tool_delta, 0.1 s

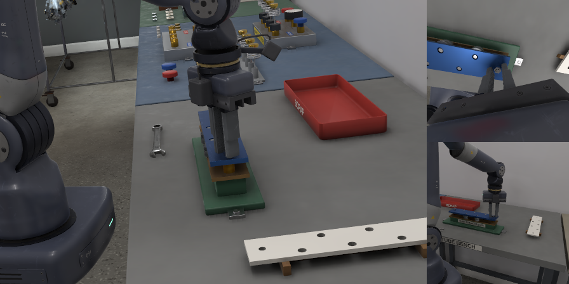R -14 367 1005, 1 100 0, 55 -1 -83, 19. Base. Camera 454, -3 34 94, 100 9 0

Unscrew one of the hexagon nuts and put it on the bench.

R500500500
